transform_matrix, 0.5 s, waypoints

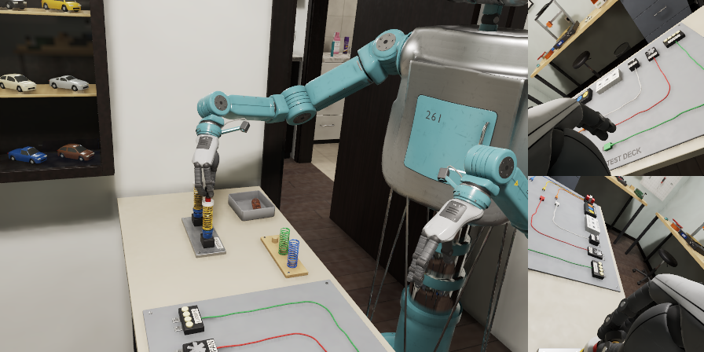R 554 -372 165, -2 9 -100, 82 57 4, 3, tips 16 36 124, 25 52 126, 6 55 125. L 402 163 173, 0 0 -100, -100 0 0, 96, tips 15 12 123, 21 -106 124, 4 -106 125. Base. Camera 1148 506 645, -61 -69 -38, -76 64 6
right matrix: -0.572 0.820 -0.019 0.554 0.816 0.571 0.094 -0.372 0.088 0.038 -0.995 0.165; gripper: 0.003; thumb: 0.016 0.036 0.124; index: 0.025 0.052 0.126; middle: 0.006 0.055 0.125
left matrix: 0.000 -1.000 0.000 0.402 -1.000 0.000 0.000 0.163 0.000 0.000 -1.000 0.173; gripper: 0.096; thumb: 0.015 0.012 0.123; index: 0.021 -0.106 0.124; middle: 0.004 -0.106 0.125
base: 0.000 0.000 0.000

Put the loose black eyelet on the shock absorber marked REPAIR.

right matrix: -0.223 0.975 0.024 0.555 0.971 0.220 0.094 -0.372 0.087 0.045 -0.995 0.165; gripper: 0.000; thumb: 0.018 0.046 0.121; index: 0.023 0.046 0.123; middle: 0.006 0.052 0.123
left matrix: 0.000 -1.000 0.000 0.402 -1.000 0.000 0.000 0.162 0.000 0.000 -1.000 0.173
